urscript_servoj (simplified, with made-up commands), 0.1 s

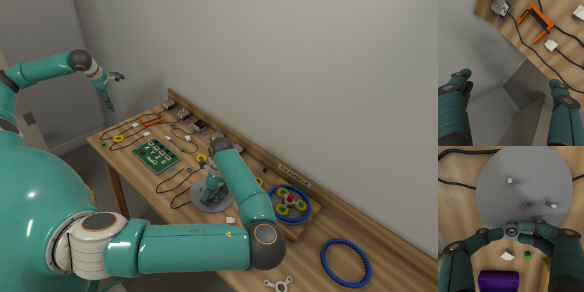R joints 97 81 -65 116 93 -88 64, 465 -252 30, -1 -1 -100, 100 -9 -1, 20, tips 0 -19 129, 12 17 130, -12 18 131. L joints 64 85 -13 121 -113 94 -104, 541 359 144, 53 14 -84, -71 -46 -53, 126, tips 0 75 145, 12 -74 147, -12 -74 147. Torso joints 364. Base. Camera 9 -541 782, 61 40 -68, 61 -79 9
right: servoj([1.6950, 1.4057, -1.1399, 2.0330, 1.6226, -1.5286, 1.1198])
right: rq_move(215)
right: set_thumb([0.000, -0.019, 0.129])
right: set_index([0.012, 0.017, 0.130])
right: set_middle([-0.012, 0.018, 0.131])
left: servoj([1.1088, 1.4788, -0.2230, 2.1163, -1.9715, 1.6425, -1.8076])
left: rq_move(0)
left: set_thumb([0.000, 0.075, 0.145])
left: set_index([0.012, -0.074, 0.147])
left: set_middle([-0.012, -0.074, 0.147])
set_torso([0.364])
set_base([0.000, 0.000, 0.0000])

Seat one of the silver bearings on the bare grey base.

right: servoj([1.7011, 1.4081, -1.1351, 2.0329, 1.6299, -1.5360, 1.1193])
right: rq_move(213)
right: set_index([0.012, 0.018, 0.130])
